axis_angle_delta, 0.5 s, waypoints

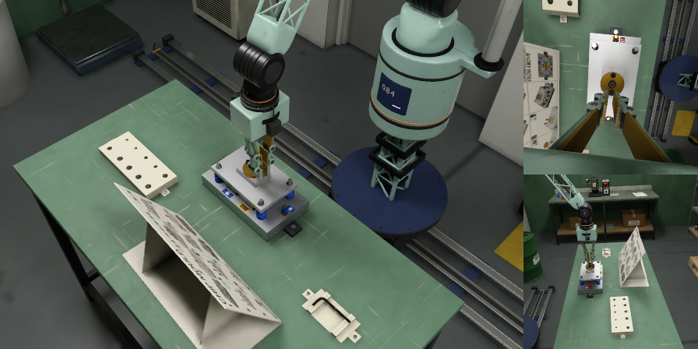R 761 32 152, -1 0 -100, -100 5 0, 11. Base. Camera 1390 741 1198, -44 -50 -75, -74 67 -1

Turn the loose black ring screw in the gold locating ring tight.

position: 0.9 -0.4 0.0; rotation: 0.00 -0.01 -1.00 42.7; gripper: 0.0
base: 0.0 0.0 0.0
